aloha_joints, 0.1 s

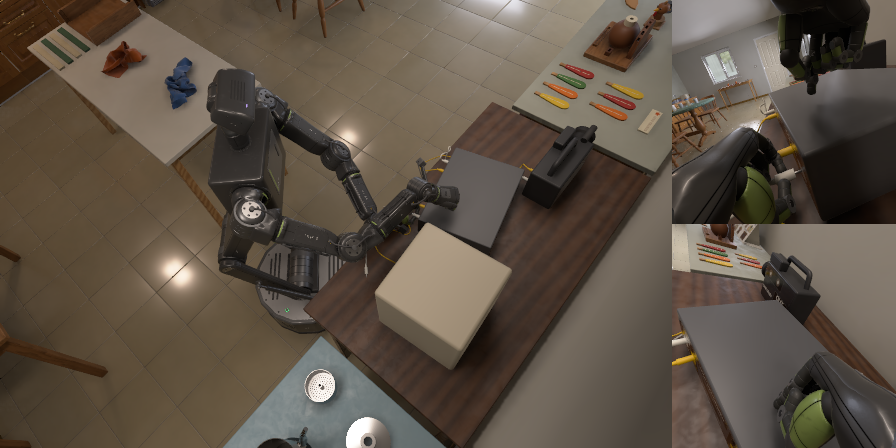R joints 62 11 -63 62 39 -58 50, 654 -17 125, -1 24 -97, 100 3 0, 0, tips 21 44 80, 17 47 124, 6 44 75, -10 41 66, -22 39 60. L joints 48 -11 -84 52 -9 -97 136, 556 -20 30, 50 8 -86, -45 -82 -34, 0, tips 17 -36 106, 19 -56 108, 6 -45 63, -10 -44 56, -23 -42 51. Torso joints 467. Base. Camera 445 -843 1501, -12 48 -87, 99 -1 -14
[0.843, -0.198, -1.470, 0.904, -0.163, -1.692, 2.368, 0.00, 0.017, -0.036, 0.106, 0.019, -0.056, 0.108, 0.006, -0.045, 0.063, -0.010, -0.044, 0.056, -0.023, -0.042, 0.051, 1.080, 0.200, -1.091, 1.078, 0.676, -1.016, 0.866, 0.00, 0.021, 0.044, 0.080, 0.017, 0.047, 0.124, 0.006, 0.044, 0.075, -0.010, 0.041, 0.066, -0.022, 0.039, 0.060, 0.467, 0.000, 0.000, 0.000]

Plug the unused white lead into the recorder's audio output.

[0.864, -0.258, -1.429, 0.791, -0.141, -1.645, 2.376, 0.00, 0.022, -0.062, 0.086, 0.025, -0.031, 0.087, 0.007, -0.045, 0.063, -0.011, -0.044, 0.056, -0.022, -0.041, 0.051, 1.080, 0.199, -1.091, 1.073, 0.678, -1.014, 0.863, 0.00, 0.021, 0.044, 0.080, 0.017, 0.048, 0.125, 0.006, 0.044, 0.075, -0.010, 0.041, 0.066, -0.022, 0.038, 0.061, 0.467, 0.000, 0.000, 0.000]
